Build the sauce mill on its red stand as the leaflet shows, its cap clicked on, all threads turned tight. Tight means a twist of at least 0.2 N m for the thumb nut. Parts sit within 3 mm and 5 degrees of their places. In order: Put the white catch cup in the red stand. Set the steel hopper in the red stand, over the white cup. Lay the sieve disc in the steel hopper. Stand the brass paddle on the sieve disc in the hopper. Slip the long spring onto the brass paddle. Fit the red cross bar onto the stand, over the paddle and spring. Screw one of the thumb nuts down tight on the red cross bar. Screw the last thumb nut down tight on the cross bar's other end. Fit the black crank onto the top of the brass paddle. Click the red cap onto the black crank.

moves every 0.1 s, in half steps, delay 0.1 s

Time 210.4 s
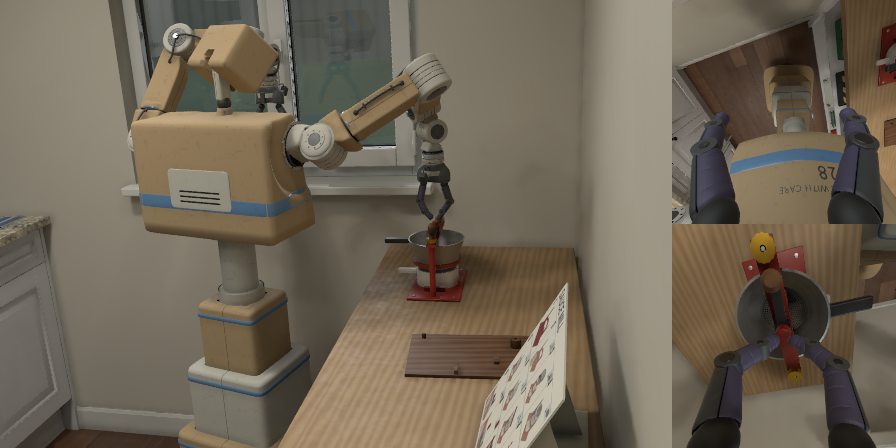C517 R558646735500600501413500549010t500487646i500513646e549548688 L447592782500600500588500452126t500575646i500426647e389522783

Rt500502500i500498500
Rt500508497i500489495
R496498499t500496502i500505503
R496504499t500503499i500495498
R499512499t500497501i500504502
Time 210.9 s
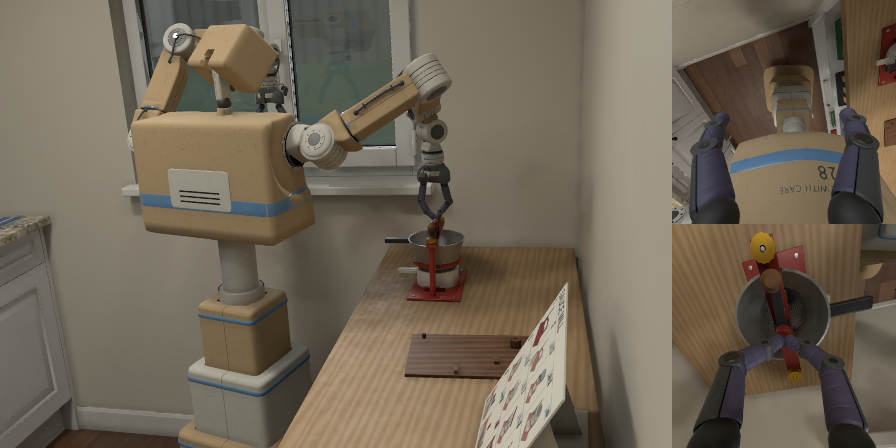C517 R557646735500600501413500549000t500491645i500507645e549548688 L447592782500600500588500452126t500575646i500426647e389522783

R499514499
R497518497t500497502
R497522497t500497502i500505502
R497526497i500504502
R499526496t500502499i500499501
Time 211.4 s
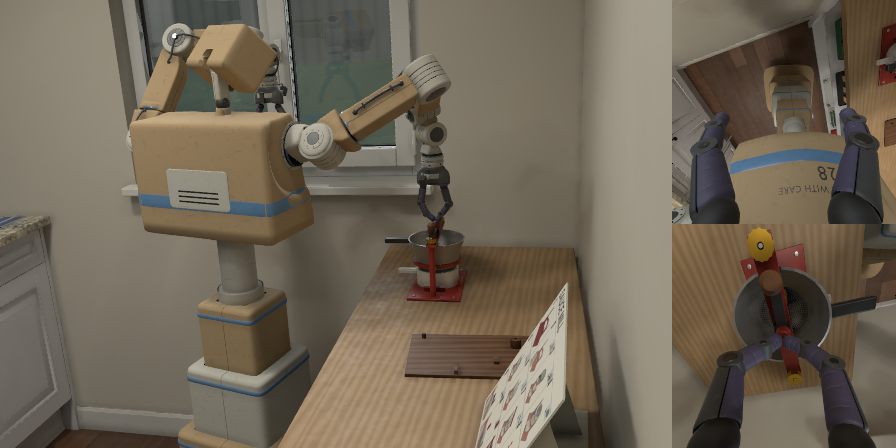C517 R557648736501600501413500549000t500490645i500506643e550549689 L446592782500600500588500452126t500575646i500426647e389522783

R499528496t500505498i500494499
Rt500506498i500493499
R499528496t500507498i500493499
Rt500507498i500494499
Rt500508498i500492499
